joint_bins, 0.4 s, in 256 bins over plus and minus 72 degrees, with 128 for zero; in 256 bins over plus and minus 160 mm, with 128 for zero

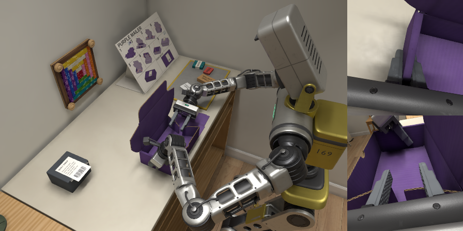R joints 41 39 -54 86 -54 48 -84, 483 -42 71, 12 96 -25, 99 -10 8, 46. L joints 61 42 -74 105 -136 73 56, 520 154 30, 50 -7 -86, -12 -99 1, 9. Torso joints 363. Base. Camera 178 819 1010, 25 -68 -69, -94 -34 0

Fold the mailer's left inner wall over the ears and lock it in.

149 151 111 151 110 124 186 33 128 128 128 128 128 128 128 18 128 128 128 128
